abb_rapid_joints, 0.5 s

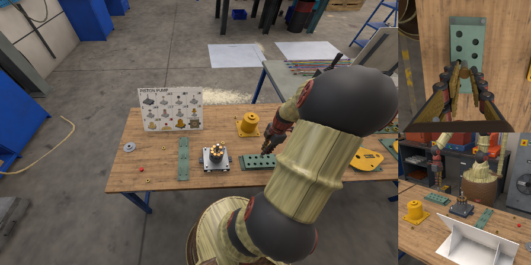R joints 52 -3 35 108 0 40 -124, 305 -347 1006, 0 -1 -100, 96 -29 0, 17. Torso joints 249. Base. Camera 43 158 1734, 56 -25 -79, -40 -92 0
MoveAbsJ [51.5,-3.3,34.7,108.3,-0.5,39.8,-124.3], vmax, fine, tool0;
g_MoveTo 17.3;
Set_torso [249.4];
Set_base [0.0,0.0,0.0];

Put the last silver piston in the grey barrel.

MoveAbsJ [36.5,-7.9,33.6,112.0,0.6,42.3,-117.4], vmax, fine, tool0;
g_MoveTo 9.8;
Set_base [0.0,0.1,0.0];
